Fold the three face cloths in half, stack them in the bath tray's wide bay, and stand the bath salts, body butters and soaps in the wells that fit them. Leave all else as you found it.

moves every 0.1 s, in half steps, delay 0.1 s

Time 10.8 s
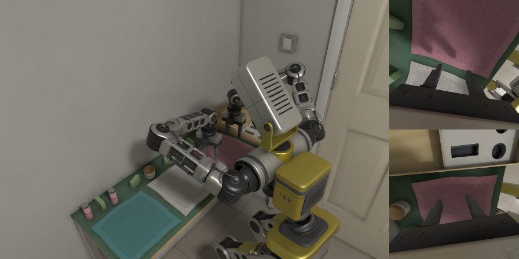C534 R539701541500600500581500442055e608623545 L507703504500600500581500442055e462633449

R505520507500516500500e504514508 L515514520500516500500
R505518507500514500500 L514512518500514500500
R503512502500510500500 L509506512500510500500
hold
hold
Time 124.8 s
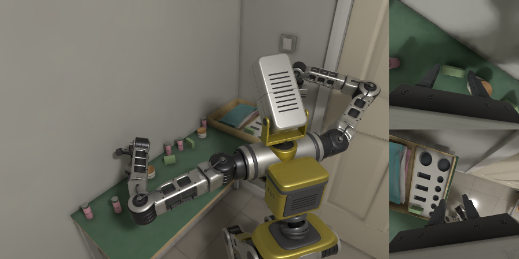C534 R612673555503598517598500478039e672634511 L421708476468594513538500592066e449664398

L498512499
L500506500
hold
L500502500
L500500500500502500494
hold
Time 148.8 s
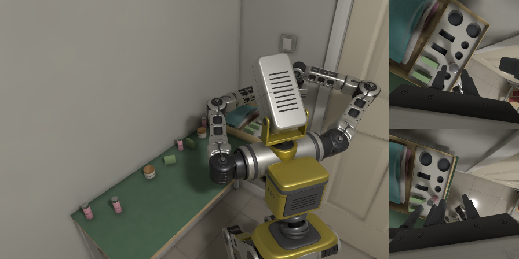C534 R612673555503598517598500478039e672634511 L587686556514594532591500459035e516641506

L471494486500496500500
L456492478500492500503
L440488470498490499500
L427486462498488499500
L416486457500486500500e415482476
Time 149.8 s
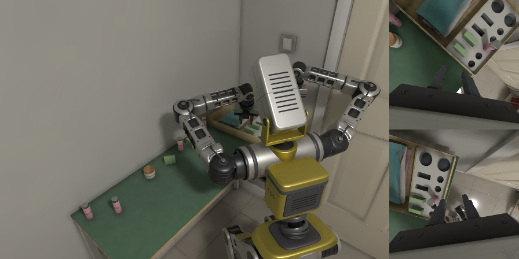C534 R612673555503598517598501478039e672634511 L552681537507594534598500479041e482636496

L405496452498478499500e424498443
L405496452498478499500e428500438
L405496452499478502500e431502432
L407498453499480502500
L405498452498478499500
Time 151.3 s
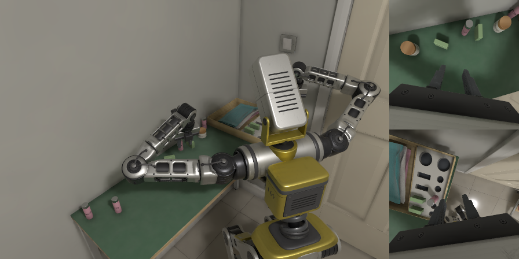C534 R612673555503598517598501478039e672634511 L476679496487594532592500538041e441652429

L416500434498480501500
L418500435499480502500e524544417
Re498494499 L418500433500482500500e528546425
L421500432500482500500
L421502432500482500500e537526429
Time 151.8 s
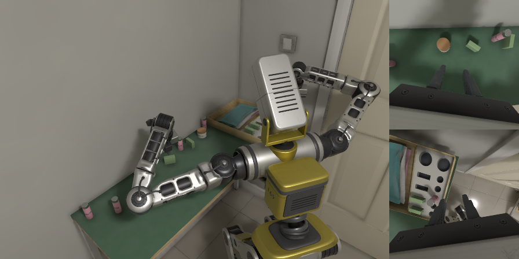C534 R612673556503598517598500478039e672634511 L454679478482594529584499554041e446664405

L421502432498482501500e539506430
L421500432498480501500e543486431
L421500432499480502500e546474434
L418502433499480502500e544470441
L419502437499478502500e533478461
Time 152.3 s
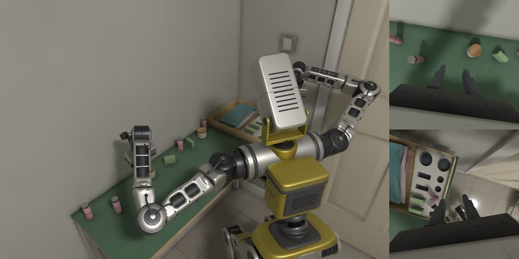C534 R612673555503598517598501478039e672633511 L432680460477594525573500568041e457664386

L420500442500478500500e517492482
L425502453500476500500
L433506466499476502500
L446514486499480502500
L458524503500488500500
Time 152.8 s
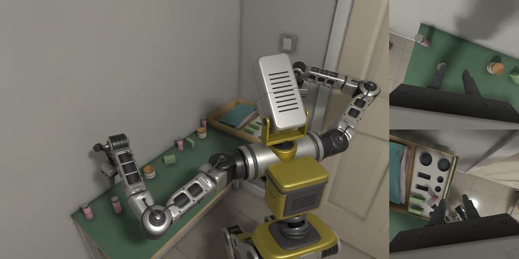C534 R612673555503598517598500478039e672633511 L412681447472594520558500582041e462661381

L470530513500494500500
L480534513
L485530510
L489524510
L492516508
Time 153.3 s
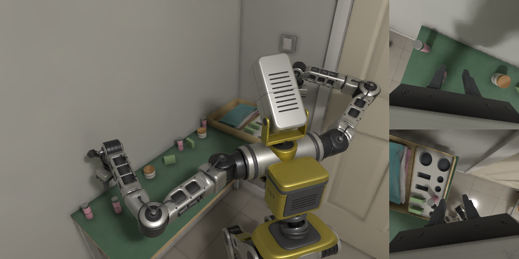C534 R612673555503598517598500478039e672633511 L406689450472594518554500584041e460660383

L495510505
hold
hold
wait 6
L503500495
L505500489
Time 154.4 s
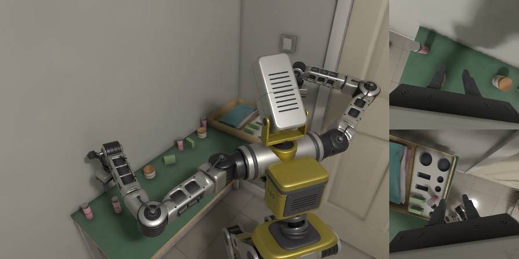C534 R612673555503598517598500478039e672633511 L405690451472594518554500584041e459660384

L510500478
L513502468e523512477
L517502459e530514471
L520506456500498500500e535512468
L515520467
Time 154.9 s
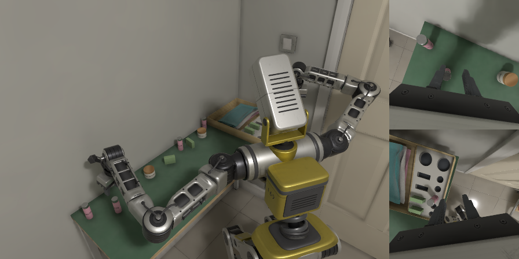C534 R612673555503598517598500478039e672633511 L408691444471594519554500584041e464662379

L504532485
L499536496
L499534498
L500526500
L499520502
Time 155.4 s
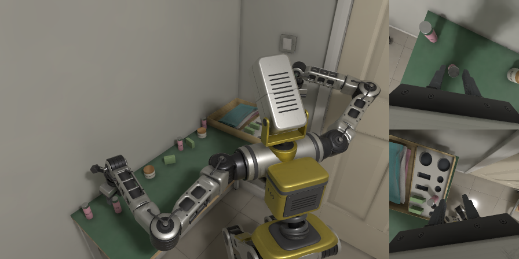C534 R612673555503598517598500478039e672634511 L409698439471594518553500585041e469664375

L499514502
L500510500
hold
hold
L500498500500500500494
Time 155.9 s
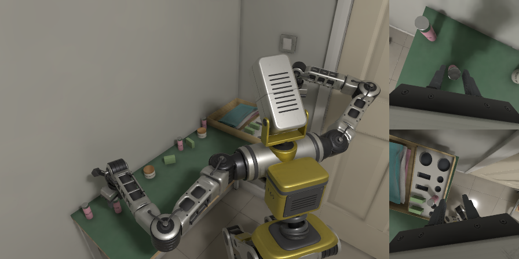C534 R612673555503598517598500478039e672634511 L409702439471594518553500585041e470664374

hold
L500500500
L500500500500500500494
hold
L500500500500500500494
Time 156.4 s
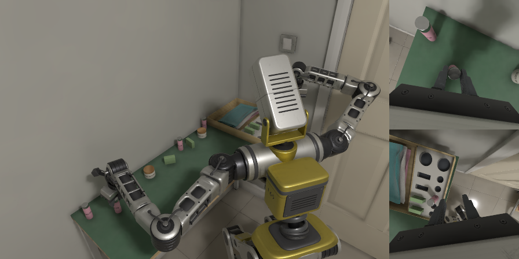C534 R612673555503598517598500478039e672634511 L409702439471594518553500585029e470664374

hold
L500500500500500500494
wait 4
L500494500
L500484500
L502468499
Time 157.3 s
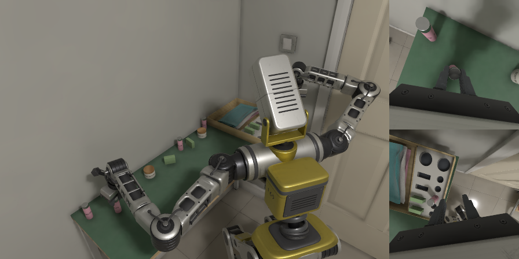C534 R612673555503598517598500478039e672634511 L409701439471594518553500585025e470664374

L509454498500502500500e495498505
L526448513500506500500e495502503
L546450531500512500500
L564460546500518500500
L576472555500520500500
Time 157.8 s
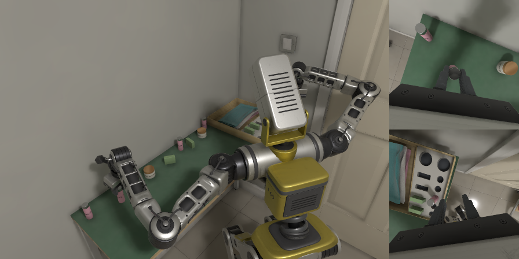C534 R612673555503598517598500478039e672634511 L416689443472594520559500581025e468663375

L581482561500522500500
L583488563500524500500e475502524
L585490564501524498500
L584492566501524498500
L582494565500524500500
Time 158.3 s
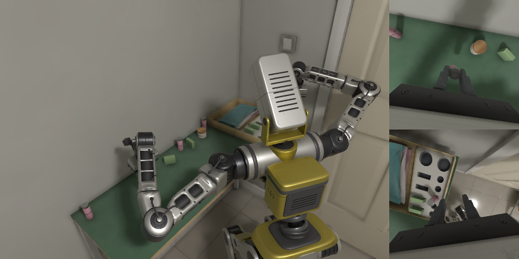C534 R612673555503598517598500478039e672633511 L439684460477594525574500567025e463662380

L582494565500524500500
L582494565501524498500e450492565
L582494565501524498500e449494577
L583496563501524498500
L585496564500524500500
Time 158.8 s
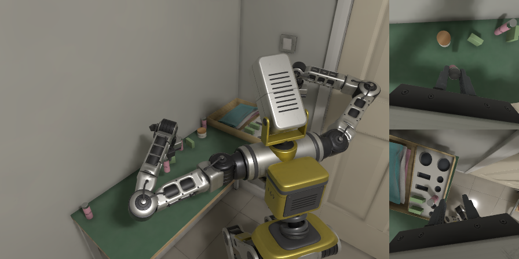C534 R612673555503598517598500478039e672633511 L461683477483594530587500549025e450659396

L585498564500524500500
L585498562501524498500
L586498560501524498500
L586498560500524500500
L588498558502524501500e500486624
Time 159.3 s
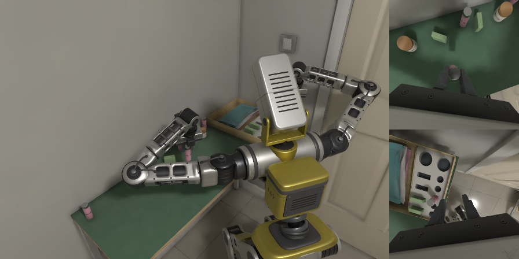C534 R612673555503598517598500478039e672633511 L484682494490594532596500528025e441656427

L591498555502524499500
L592498551501526498500
L592500551500526500500
L593500549500526500500
L595498546500526500500
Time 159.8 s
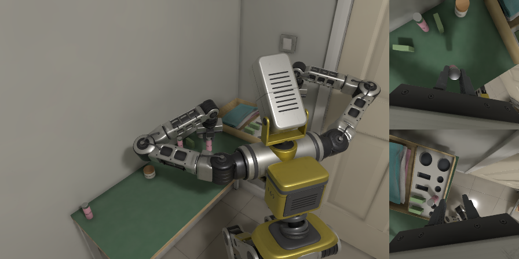C534 R612673555503598517598500478039e672633511 L509682508498594534600501505025e445653460

L596498544501524498500
L595498546502524499500e563488583
L594498545500526500500e564484573
L594498545500526500500
L594500545501524498500
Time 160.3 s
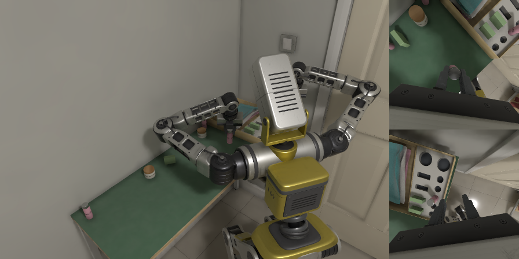C534 R612673555503598517598500478039e672633511 L537681522506594533598501480025e466649489

L593500547502524499500
L593500549500526500500
L591498549500526500500
L586500550501524498500
L582500550502520499500
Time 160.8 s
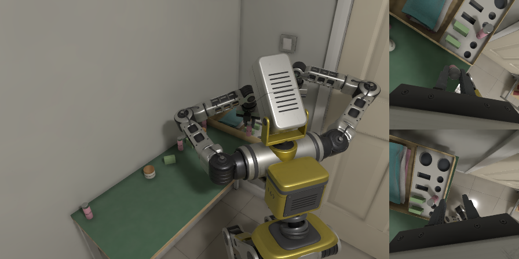C534 R612673555503598517598500478039e672633511 L560681534513594530591500460025e483649500

L574502550502516499500
L566504546501512498500
L557508542501510498500
L546514537502508501500
L530524527502506501500
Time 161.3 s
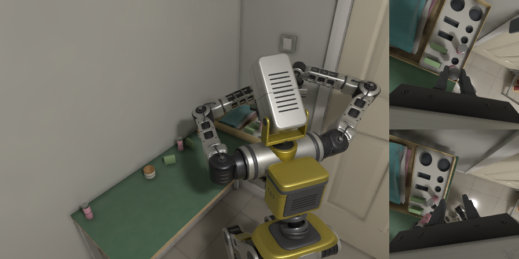C534 R612673555503598517598500478039e672633511 L578683546517594529586500448025e501649506

L515532514e512510503
L505530505501502498500
L501526502
L499520502
L500512500
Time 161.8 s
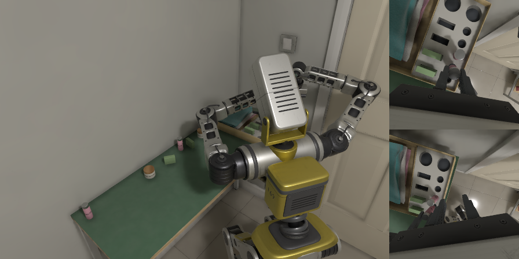C534 R612673555503598517598500478039e672633511 L581691549518594529584500446025e505653507

hold
hold
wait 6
L499504502
L499506504
L499508502
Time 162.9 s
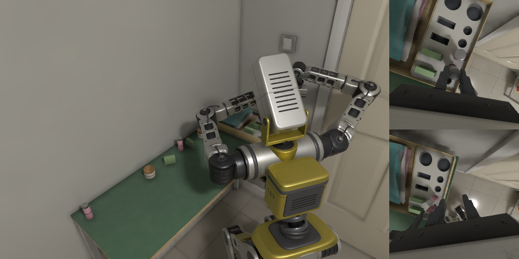C534 R612673555503598517598500478039e672633511 L581692549518594529584500446025e505653507

L500508500
L500508500
L500508500
L500510500
L500510500
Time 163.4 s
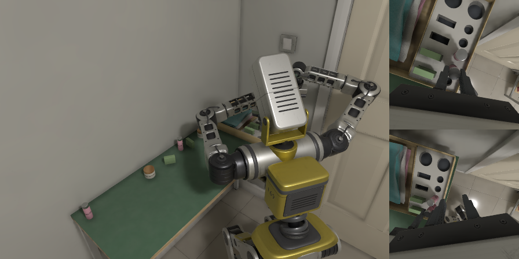C534 R612673555503598517598500478039e672633511 L581694549518594529584500446025e505654507

L500508500
L500508500
hold
hold
hold
L500500500500500500510
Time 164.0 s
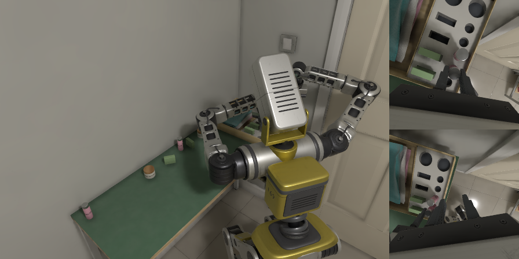C534 R612673555503598517598500478039e672633511 L581696549518594529584500446025e505656507

hold
hold
hold
L498498499
L498490499
L499478498
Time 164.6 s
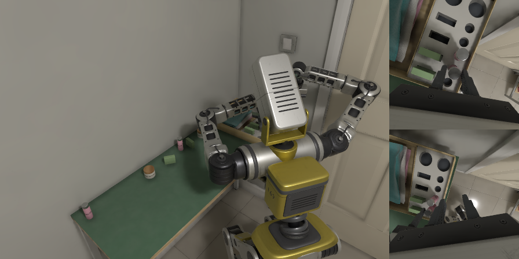C534 R612673555503598517598500478039e672633511 L581696549518594529584500446035e505656507

L497466495
L498462493
L498462493
L497474495
L498488499
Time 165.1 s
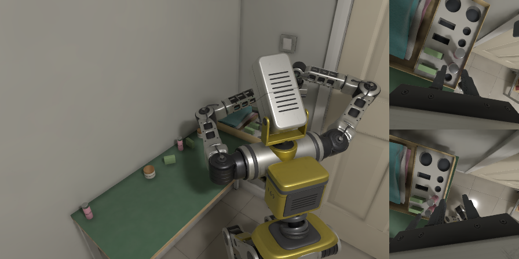C534 R612673555503598517598500478039e672633511 L580687548518594529584500446035e504652507

hold
L500500500
hold
L497500497
L489498495500498500500
L478496490500494500500
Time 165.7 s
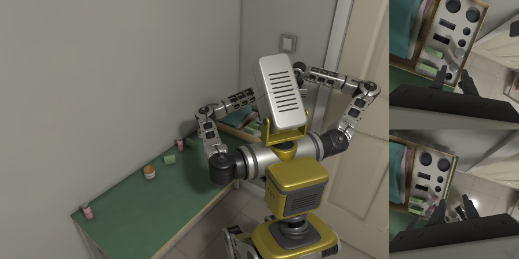C534 R612673555503598517598500478039e672633511 L580686547518594529584500446035e504651507

L463492484500490500500
L446488476500488500503e448486486
L430486467500484500500e435488481
L418484460500482500500e426492474
L410486456498480499500
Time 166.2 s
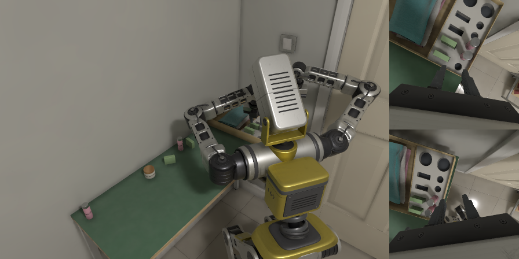C534 R612673555503598517598501478039e672633511 L566683541515594531590500456038e493649504

L405488454498478501500
L405494452499476502500
L406494450500476500503
L404496450498476499500
L404496450498476501500
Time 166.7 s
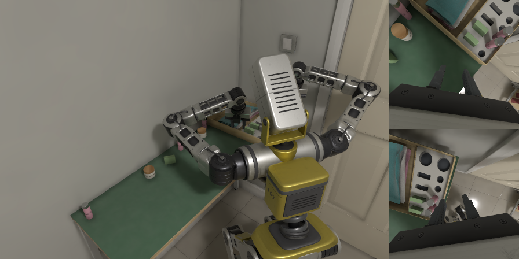C534 R612673555503598517598501478039e672634511 L541681528509594534597500476041e471649493

L406496450499476502500
L406496448500476500500
L404496448498476499500e437504415
L406496448498476501500e441500408
L406498448499476502500
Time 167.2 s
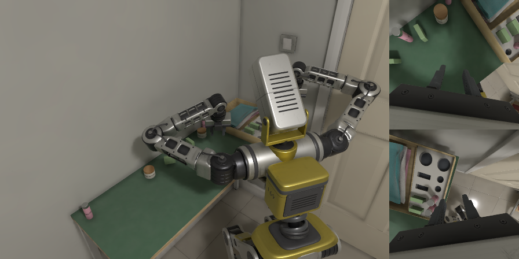C534 R612673555503598517598501479039e672633511 L515680514501594534600500498041e452651473

L407498446499476502500
L407498446498476499500
L408498447498476499500
L409498445499476502500
L408498443499476502500
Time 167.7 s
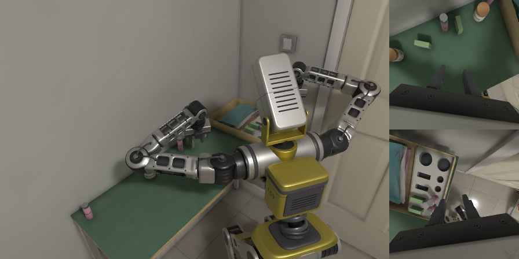C534 R612673555503598517598501478039e672633511 L490679500493594533598500520041e441654444

L408498443500476500500
L409500443500476500500
L410500441499476502500
L413500438499478502500e531514399
L413498436500478500500
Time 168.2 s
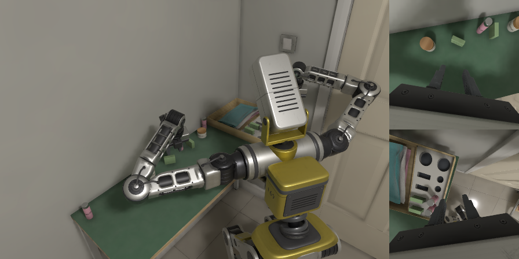C534 R612673555503598517598501478039e672633511 L465679484485594531591500541041e444657411

L416498434500478500500
L416500433498480499500
L416500433498480501500
L416500433499480502500e541512447
L419500431499480502500e536514456
